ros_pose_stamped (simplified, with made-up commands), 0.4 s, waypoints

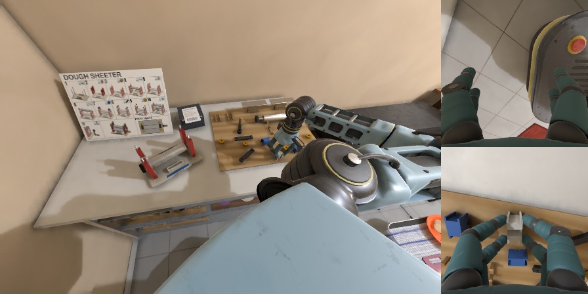R 201 -501 845, 0 0 -100, 41 91 0, 20, tips 19 -18 131, 19 19 131, -19 18 131, -19 -18 131. L 92 290 374, 0 0 -100, 0 -100 0, 112, tips 19 66 131, 19 -66 131, -19 -66 131, -19 66 131. Base. Head -44 52. Camera 104 -54 1355, 45 -43 -78, -70 -72 0
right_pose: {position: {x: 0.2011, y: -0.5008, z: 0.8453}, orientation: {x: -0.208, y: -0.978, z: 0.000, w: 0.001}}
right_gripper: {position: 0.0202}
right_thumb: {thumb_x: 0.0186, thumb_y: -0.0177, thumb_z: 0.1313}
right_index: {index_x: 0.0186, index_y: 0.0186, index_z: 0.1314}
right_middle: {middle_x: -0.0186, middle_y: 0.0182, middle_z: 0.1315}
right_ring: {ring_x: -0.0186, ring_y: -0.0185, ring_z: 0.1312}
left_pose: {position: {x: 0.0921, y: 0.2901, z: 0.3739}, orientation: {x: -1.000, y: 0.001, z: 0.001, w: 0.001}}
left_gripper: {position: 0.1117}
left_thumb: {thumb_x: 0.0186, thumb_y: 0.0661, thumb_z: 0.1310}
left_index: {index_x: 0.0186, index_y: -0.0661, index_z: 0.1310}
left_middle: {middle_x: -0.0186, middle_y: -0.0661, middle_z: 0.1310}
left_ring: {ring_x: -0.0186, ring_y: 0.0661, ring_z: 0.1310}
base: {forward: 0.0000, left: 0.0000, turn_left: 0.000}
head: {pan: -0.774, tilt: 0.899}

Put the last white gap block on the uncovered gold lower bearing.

right_pose: {position: {x: 0.2084, y: -0.4938, z: 0.8554}, orientation: {x: -0.204, y: -0.979, z: -0.001, w: 0.001}}
right_gripper: {position: 0.0031}
right_thumb: {thumb_x: 0.0186, thumb_y: -0.0094, thumb_z: 0.1280}
right_index: {index_x: 0.0186, index_y: 0.0044, index_z: 0.1265}
right_middle: {middle_x: -0.0186, middle_y: 0.0039, middle_z: 0.1266}
right_ring: {ring_x: -0.0186, ring_y: -0.0053, ring_z: 0.1263}
left_pose: {position: {x: 0.0921, y: 0.2901, z: 0.3738}, orientation: {x: -1.000, y: 0.001, z: 0.001, w: 0.001}}
base: {forward: -0.0001, left: 0.0001, turn_left: 0.000}
